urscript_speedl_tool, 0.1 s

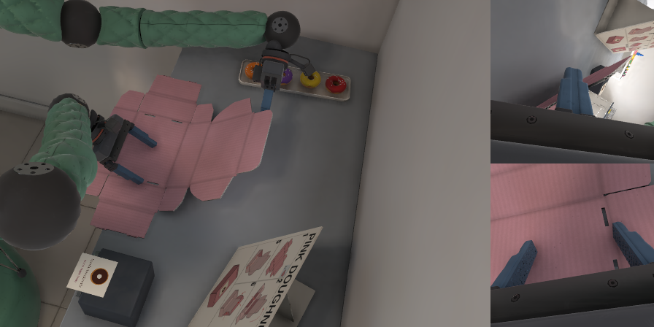R -160 1072 712, 76 63 -15, -19 0 -98, 99. L 121 974 790, -16 56 -81, -11 -83 -55, 0. Base. Camera 1889, 7 83 55, 100 -8 0

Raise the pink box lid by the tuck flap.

speedl(in_tool([0.000, 0.000, 0.000, 0.00, 0.00, 0.00]), a=5) # right
rq_move(26) # right
speedl(in_tool([-0.149, 0.145, -0.097, 0.00, 0.00, 0.00]), a=5) # left
rq_move(255) # left
set_base([0.000, 0.000, 0.00])
